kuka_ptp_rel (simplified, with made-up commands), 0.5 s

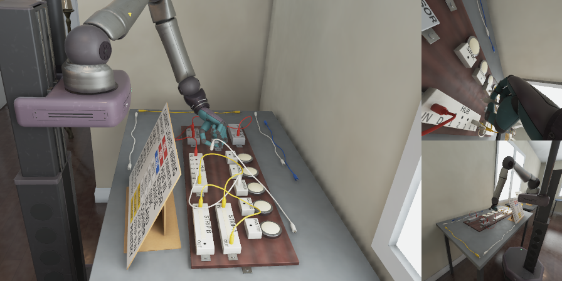R joints -61 67 -21 105 -54 37 96, 422 120 908, -16 -65 -74, 98 -17 -7, 1, tips 18 35 106, 19 56 108, 7 45 63, -10 42 56, -22 42 51. Torso joints 853. Base. Camera 265 -984 1510, 12 88 -46, 99 -10 6

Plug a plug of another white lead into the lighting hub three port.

PTP_REL {A1 -10.83, A2 14.76, A3 -0.95, A4 1.00, A5 -3.87, A6 2.95, A7 12.51}
GRIP(0.0)
SET_thumb({thumb_x -0.7, thumb_y -3.0, thumb_z 2.1})
SET_index({index_x -0.2, index_y 2.7, index_z 2.5})
SET_middle({middle_x 0.0, middle_y 0.0, middle_z 1.1})
SET_ring({ring_x 0.2, ring_y 0.0, ring_z 1.0})
SET_little({little_x 0.2, little_y -0.1, little_z 0.2})
